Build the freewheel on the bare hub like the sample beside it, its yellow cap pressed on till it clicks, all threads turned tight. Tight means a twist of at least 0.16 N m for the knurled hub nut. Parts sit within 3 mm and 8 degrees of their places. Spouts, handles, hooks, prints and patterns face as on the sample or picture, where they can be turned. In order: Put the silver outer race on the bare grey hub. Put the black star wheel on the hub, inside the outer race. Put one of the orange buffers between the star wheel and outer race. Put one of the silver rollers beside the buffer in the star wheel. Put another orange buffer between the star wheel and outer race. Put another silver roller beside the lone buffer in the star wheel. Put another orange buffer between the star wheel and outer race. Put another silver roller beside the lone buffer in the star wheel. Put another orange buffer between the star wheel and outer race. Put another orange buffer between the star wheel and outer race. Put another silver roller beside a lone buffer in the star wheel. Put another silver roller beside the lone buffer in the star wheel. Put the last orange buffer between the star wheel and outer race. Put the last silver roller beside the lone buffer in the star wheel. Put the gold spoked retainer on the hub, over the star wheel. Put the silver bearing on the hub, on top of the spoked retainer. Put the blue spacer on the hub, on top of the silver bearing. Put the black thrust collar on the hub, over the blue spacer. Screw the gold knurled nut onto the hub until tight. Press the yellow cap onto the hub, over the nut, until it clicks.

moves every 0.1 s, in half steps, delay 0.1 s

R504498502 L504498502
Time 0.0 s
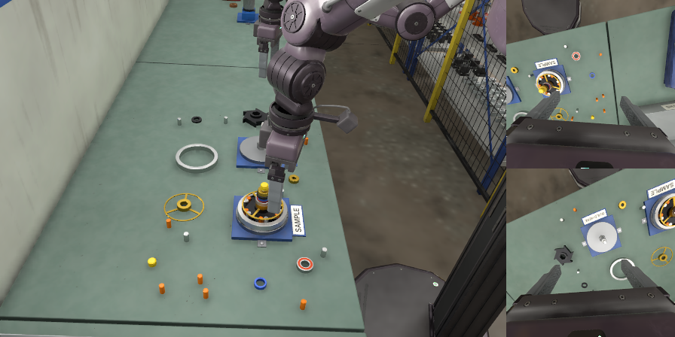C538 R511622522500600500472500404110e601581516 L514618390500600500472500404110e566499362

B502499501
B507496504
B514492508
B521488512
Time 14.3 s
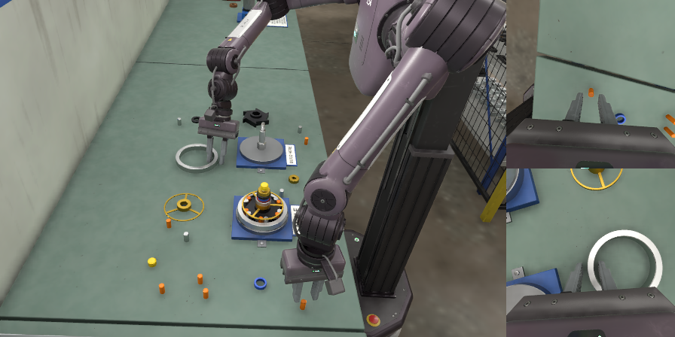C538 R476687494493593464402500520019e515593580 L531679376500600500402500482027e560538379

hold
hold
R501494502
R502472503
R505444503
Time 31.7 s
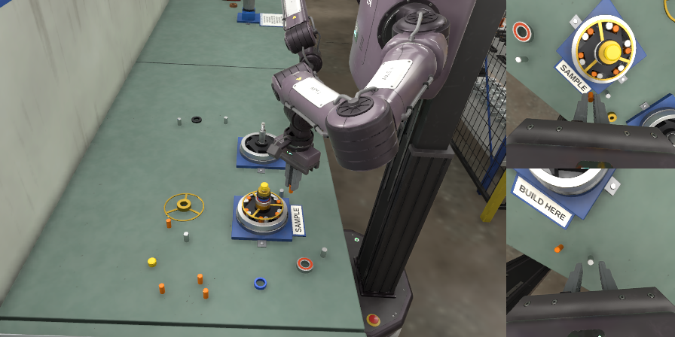C538 R543679542500600500436500576029e528577608 L527668452501600500435500576009e538580383

L469492586500536500500e404450594
L468492585500538500500e421460593
L468492585501538502500e440478588
L469494586501536502500e452486587
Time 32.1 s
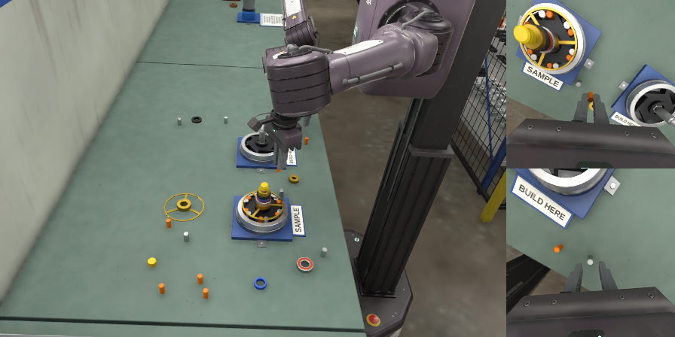C538 R543679542500600500436500576029e528578608 L520667471500600499459501591009e517571403

L469494586500536500500e458476595
L468500585502536499500e467478590
L471506576503534500500
L479516557501526502500
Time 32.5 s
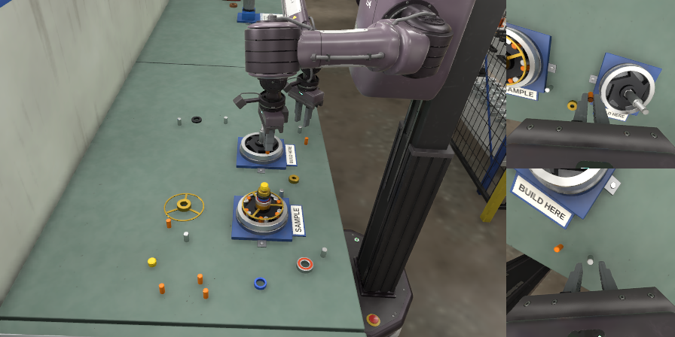C538 R543679542500600500436500576029e528578608 L512666489501600499485501599009e507567423

L488522533500518500500
L497514512
L501502502501502502500
hold
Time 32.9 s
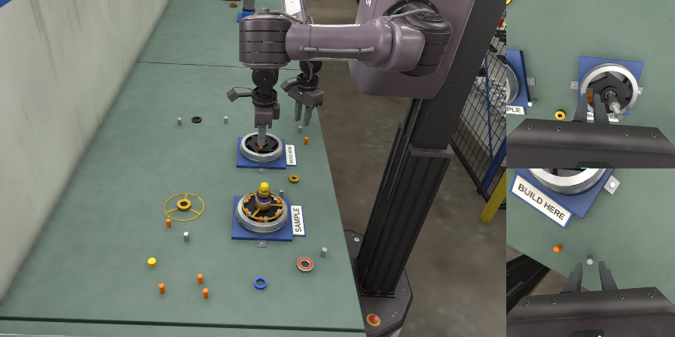C538 R543679542500600500436500576029e528578608 L509670499501600499500501600009e505568433

hold
hold
hold
R500500497 L501500494
hold
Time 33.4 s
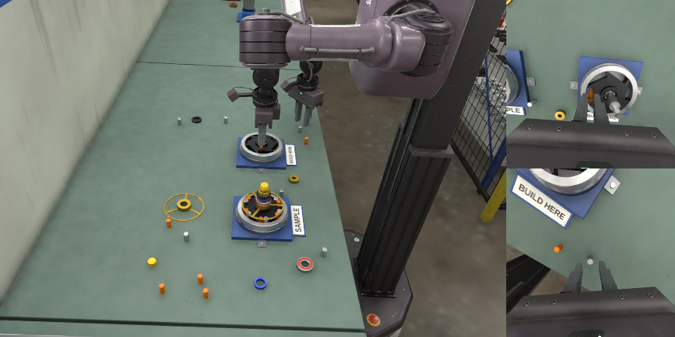C538 R543679542500600500436500576029e528578608 L509670499500600500500500600009e505568433

R502498496
hold
hold
R502500499 L502502499502500499500
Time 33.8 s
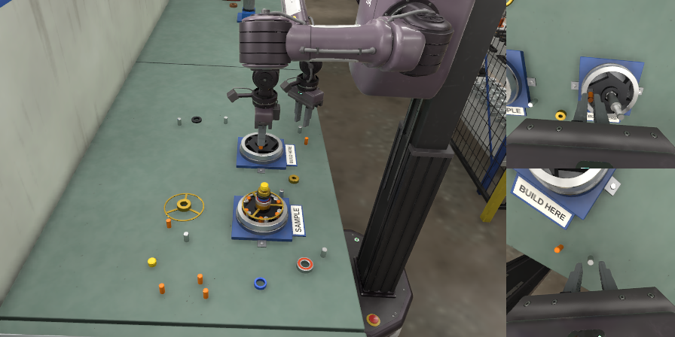C538 R543679542500600500436500576029e527578607 L509670498500600500500500600009e505568432

L502506499500500497500
L500512497
L503516498
L503520498
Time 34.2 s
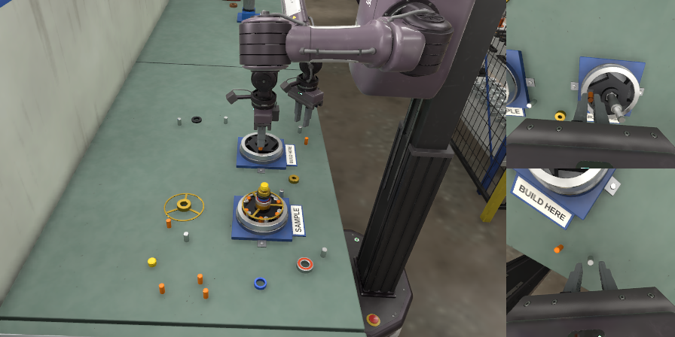C538 R543679542500600500436500576029e527578607 L508671498501600500500500600009e505569432

L502520499
L502520499
L502518499
L502510499
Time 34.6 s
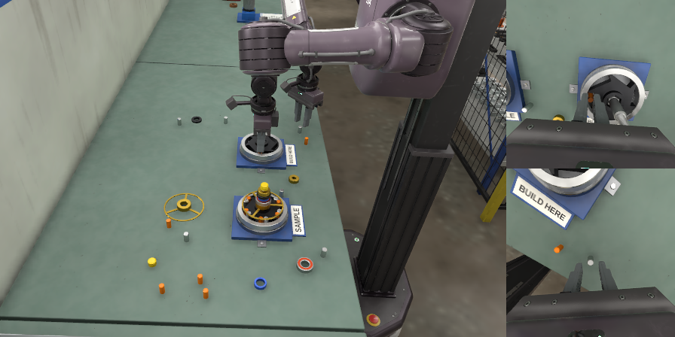C538 R543679542500600500436500576029e527578607 L509677498501600500500500600009e505573433

L502502499
hold
hold
R502508499
R502516499
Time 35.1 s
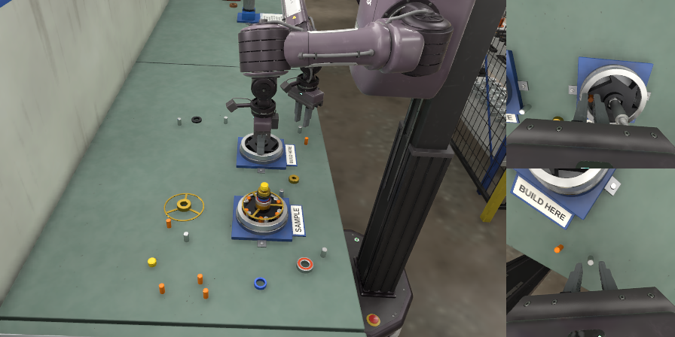C538 R543679542500600500436500576029e527578607 L509677498501600500500500600009e505573433

R502518499
R502516499
hold
hold
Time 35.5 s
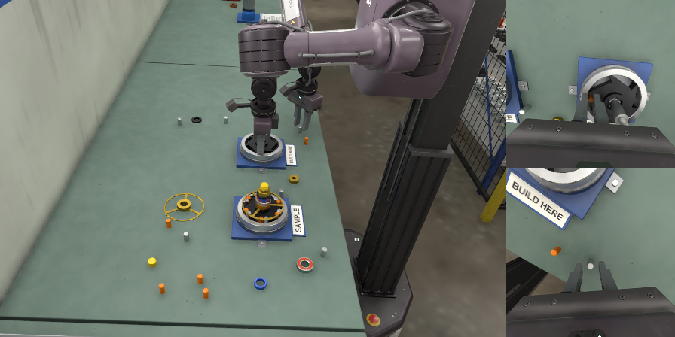C538 R543683542500600500436500576029e527580607 L509677498501600500500500600009e505573433

hold
R502500499500500500480 L502500499500500500509
hold
hold
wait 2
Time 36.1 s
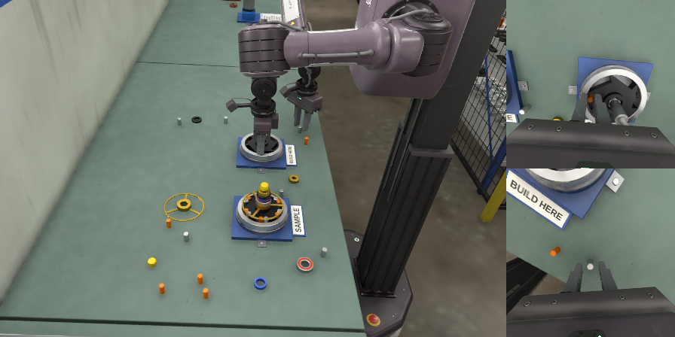C538 R543683542500600500435500576023e528580607 L509677498501600500500500600019e505573433

hold
hold
R502498499501500502497
R498486491 L499486493
R492468483500502500500 L498464484
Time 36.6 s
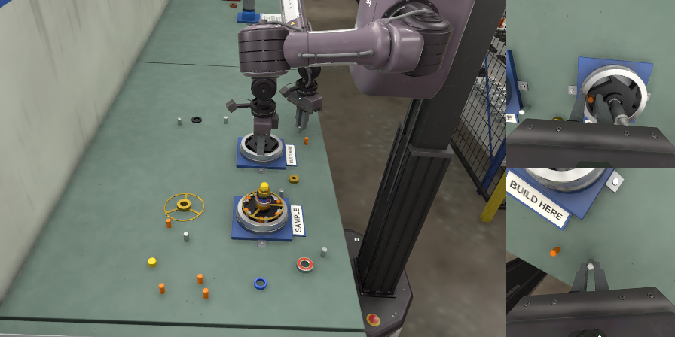C538 R543683542499600500436500576011e527580606 L509677498501600500500500600018e505572433

R481454467502508499500 L491450463501508502509
R466450445502520499500 L485452436500522500500
R454454429500530500500 L476462412500532500500
R451460422500534500500e457474430 L473476402502536499500e533464420
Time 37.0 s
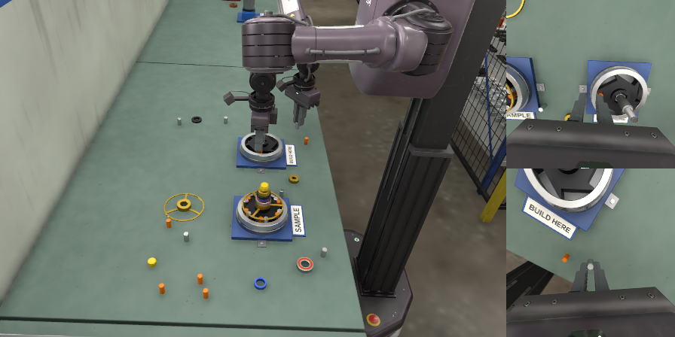C538 R538675535500600500441500581011e521576600 L506668490501600500508500600018e507566424

R449462420500534500500e458458421 L474486400500538500500
R448464421500534500500e465456421 L473488402500538500500
R449466423500534500500e473456421 L474488400500536500500
R450470425498532501500e481466428 L473490402500536500500
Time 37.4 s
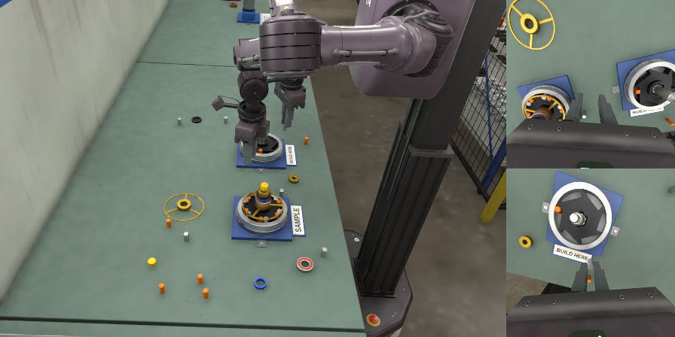C538 R526666518500600500464500593011e513569584 L500665469501600500535500594027e516559406

R450484425498532501500 L474490403500538500500
R454506429500534500500 L473488404498538501500
R463526447500530500500 L471488403498538501500e550510447
R482540474498522501500 L471490403500538500500
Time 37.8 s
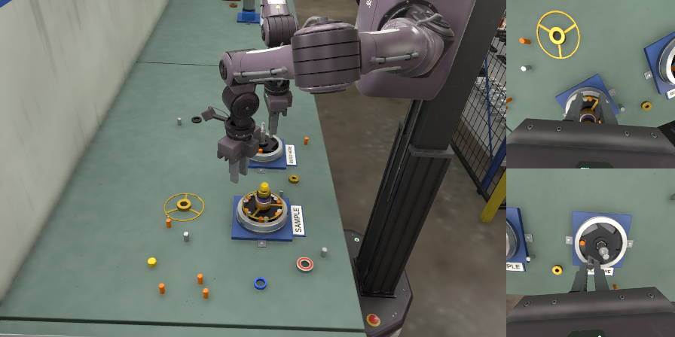C538 R515663501500600500489500599011e509566568 L493662447501600500559499581027e527557392

R495534494498512501500 L474490406500538500500
R501516502 L475488410498538501500e539514469
L478492421498532501500
L484498438498524501500
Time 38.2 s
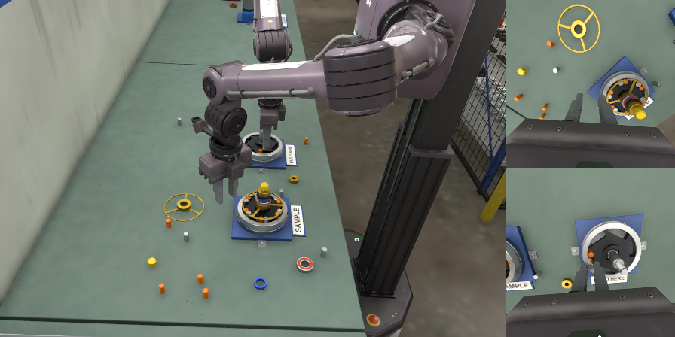C538 R512670497500600500500500600011e508570564 L486660423500600500581499558027e540561381

L491500463498516501500
L497500487500508500500
hold
hold
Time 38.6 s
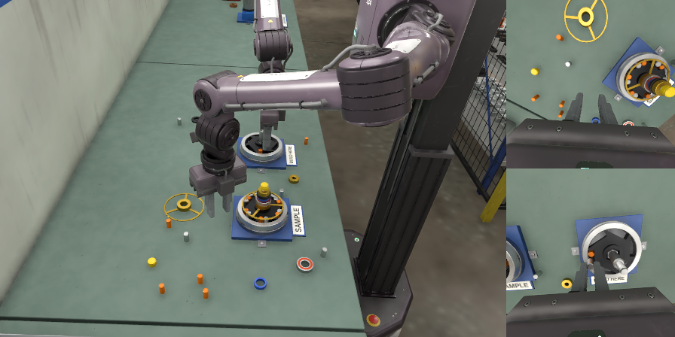C538 R512670497500600500499500600011e508570564 L484661416500600500587500550027e541561380

R502498503501502502500
hold
R503498500500500500500
hold
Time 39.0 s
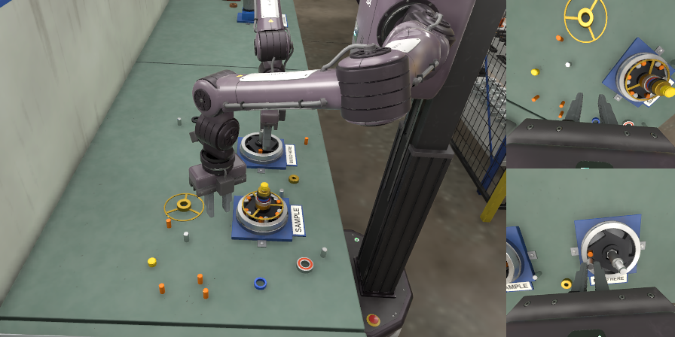C538 R513670498500600501500499600011e508570564 L484661416500600500587500550027e541561380

hold
L503496508
hold
hold
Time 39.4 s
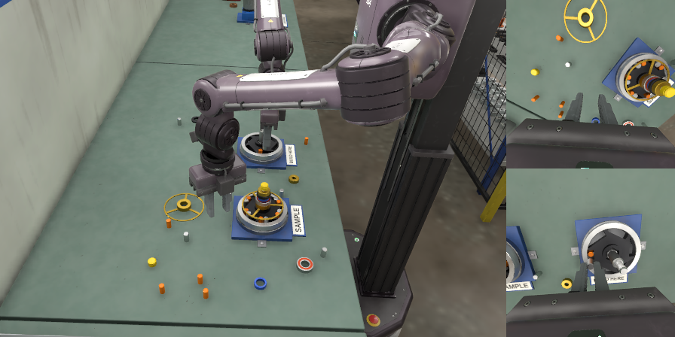C538 R513670497500600500500500600011e508570564 L484660417500600500587500550027e541561381

hold
R501502504
R501506504497500500500
R501512504
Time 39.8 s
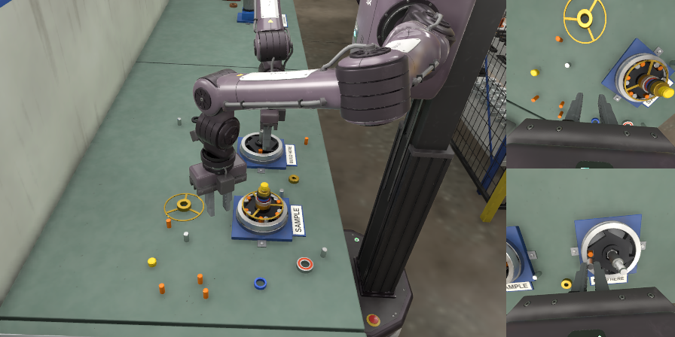C538 R512670498500600500500500600011e508571565 L484660417500600500587500550027e541561381

R502516503
R504520502
R503522500
R501520502
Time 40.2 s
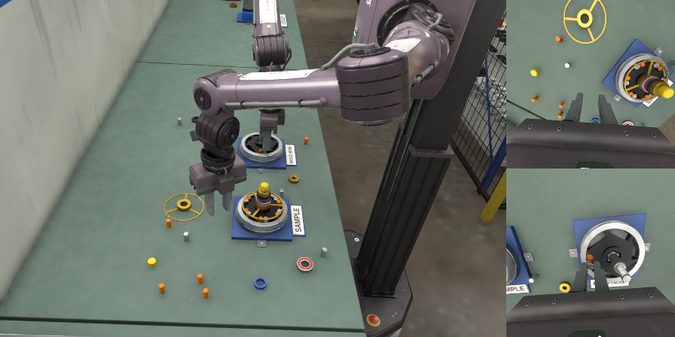C538 R513674498500600499500501600011e508573565 L484660417500600500587500550027e541561381

R501518502
R502510503
hold
hold
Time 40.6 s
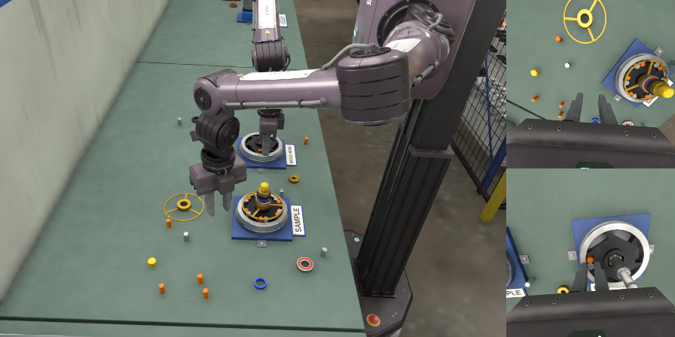C538 R512677498500600499500501600011e508575564 L484660417500600500587500550027e541561381

hold
R502502503500500500509
hold
hold
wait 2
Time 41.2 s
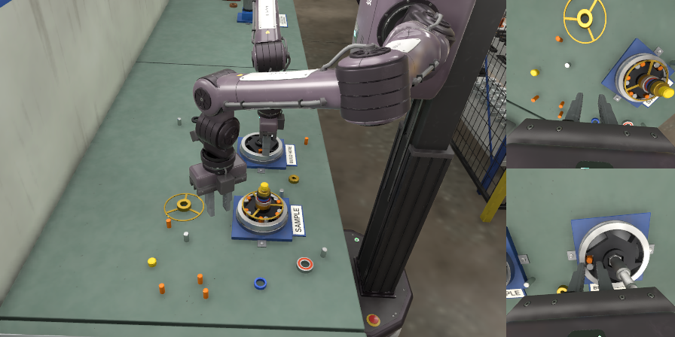C538 R513678498500600499500501600020e508575564 L484660417500600500587500550027e541561381

hold
R498486497 L494502505
R493462491 L477508510
R473454491500506500509 L458518518
R442468498500514500500 L439530526
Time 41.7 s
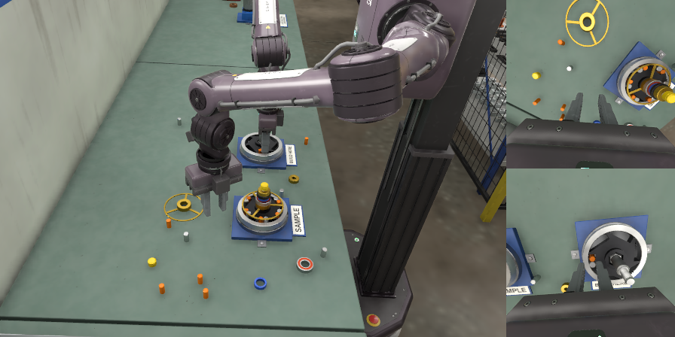C538 R510671496500600499502501600020e508572564 L479663419500600500587500550027e536561384

R425482521500520500500 L430538530
R428486554500522500500 L425540531
R439484581500522500500 L428540532
R448484592500522500500e515484567 L432538531
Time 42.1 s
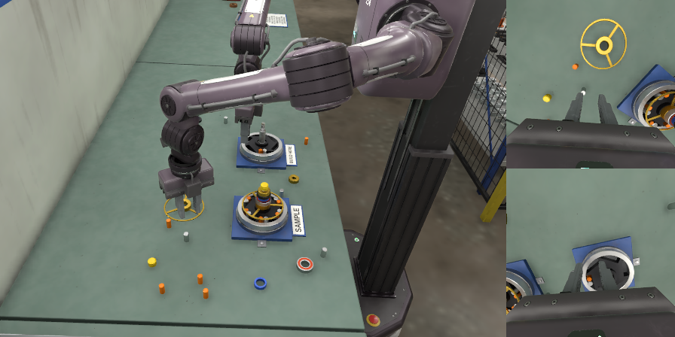C538 R495668504500600499516500599029e509570569 L464671424501600500587499550027e525564394

R454486593500520500500e517482563 L444532526e451524567
R452486591501520502500 L460526517
R451486590501522502500 L476516509
R452488591500522500500 L495510504
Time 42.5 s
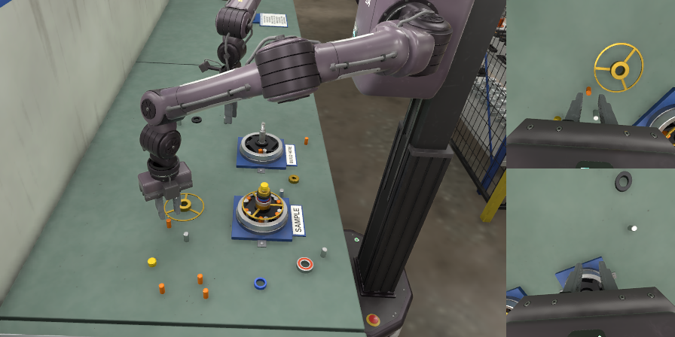C538 R484666524500600500531500595029e513566584 L453678429501600500587499550027e515569407

R452486591500520500500
R451486593500520500500
R451486593500522500500
R451486593501522502500
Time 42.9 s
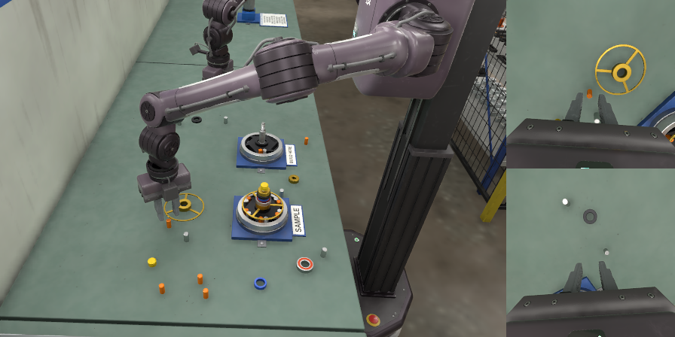C538 R472662547500600499548500588029e519565597 L453679429500600500587500550027e514570408

R453486589501522502500e509488511
R454486587501522502500e505494506
R460490575500518500500e500500500 L502498499
R472498558500514500500e496504495
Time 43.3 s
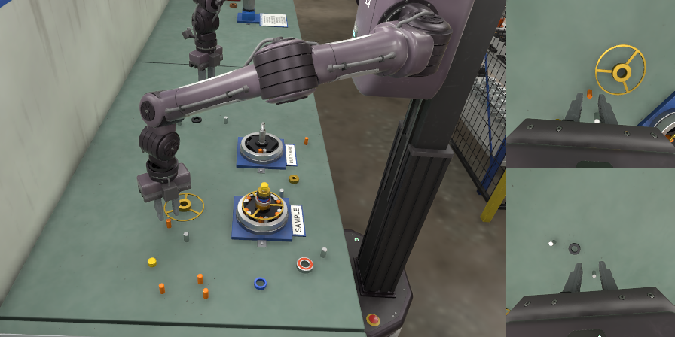C538 R462660564500600500560500580029e522563600 L453679429500600500587500550027e514570408

R482498535501508502500
R496498514
hold
hold
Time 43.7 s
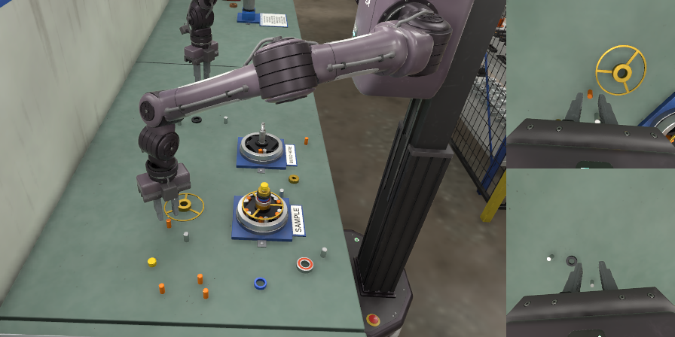C538 R459660570500600500564500577029e522563601 L452679429500600500587500550027e514570408

hold
L503498500
hold
L503498498
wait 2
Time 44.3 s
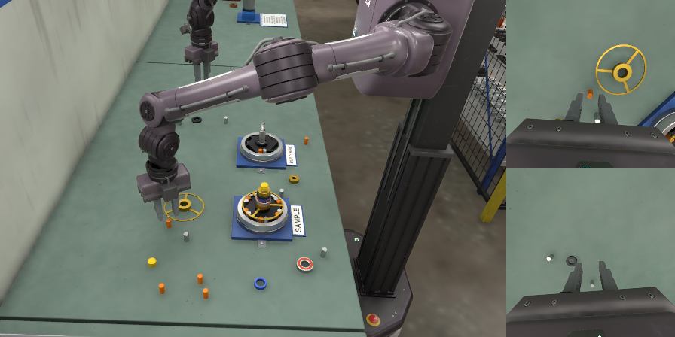C538 R459660570500600500564500577029e522563600 L452679429500600500587500550027e514570408

hold
L503508500
L503518500
L503520500
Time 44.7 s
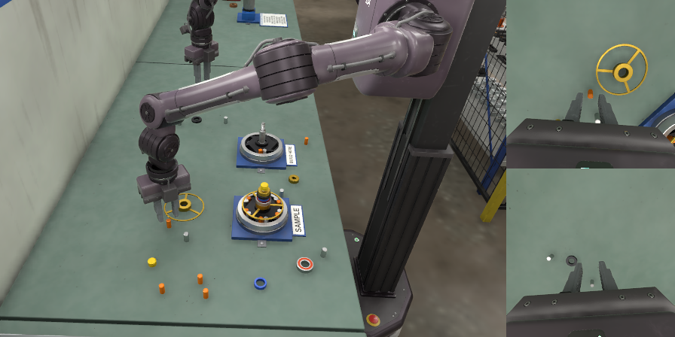C538 R459660570500600500564500577029e522563600 L452680429500600500587500550027e514571408

L503516500
L503508500
hold
hold
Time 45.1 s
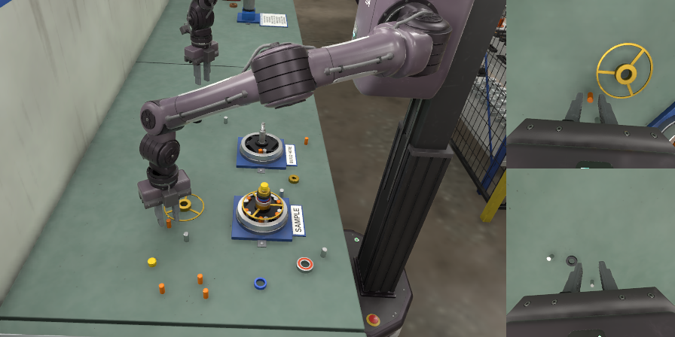C538 R459660570500600500564500577029e522563600 L452683429500600500587500550027e513573409

L503498500498500501480
hold
hold
hold
hold
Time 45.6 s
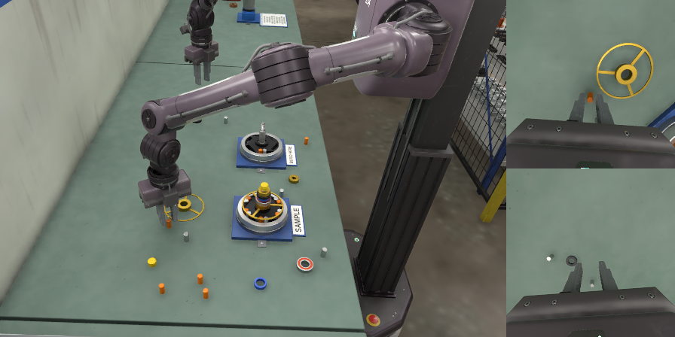C538 R459660570500600500564500577029e522563600 L452683429500600499587500550012e513573409

hold
L508488507
L516468520
L529458543
